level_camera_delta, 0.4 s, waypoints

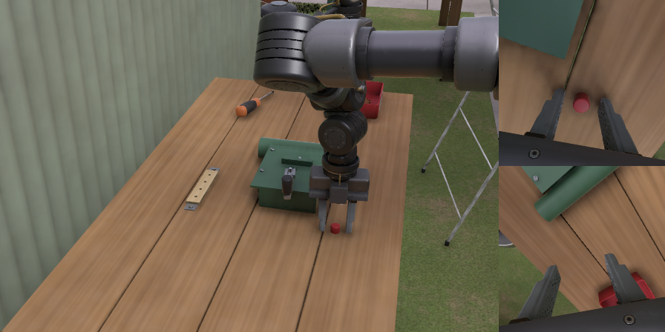R 211 509 1361, 0 100 0, -78 0 62, 54. L 164 705 1008, -1 100 0, 99 0 -13, 41. Base. Camera 721, -1 49 87, 100 1 0

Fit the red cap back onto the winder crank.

L500500500500500500460 B500500500
